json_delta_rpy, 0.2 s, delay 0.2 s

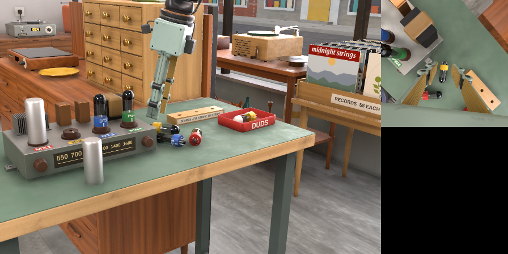R 1050 -319 78, 17 14 -98, 64 -77 0, 51. Camera 88 278 393, 76 -56 -31, -59 -81 2

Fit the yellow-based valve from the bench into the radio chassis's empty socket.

{"arm": {"position": {"x": -7.8, "y": -6.7, "z": 1.1}, "rotation": {"roll": 5.6, "pitch": -6.4, "yaw": -0.4}, "grip": 0.27}}
